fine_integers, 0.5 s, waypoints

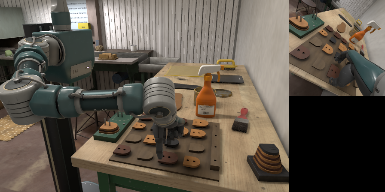R 586 -200 952, 0 0 -100, -13 99 0, 60, tips 15 9 124, 24 84 125, 7 84 125, -10 41 66, -22 39 60. Camera 781 -703 1314, -42 84 -35, 90 44 -3
58584,-20036,95189,2034,-31306,34,5975,1505,910,12414,2398,8369,12516,667,8401,12545,-1005,4057,6598,-2162,3913,5976

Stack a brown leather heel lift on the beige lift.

58999,-20016,93860,2024,-31373,100,5994,1505,1010,12414,2398,8269,12516,665,8420,12548,-1008,4055,6606,-2074,3961,5926
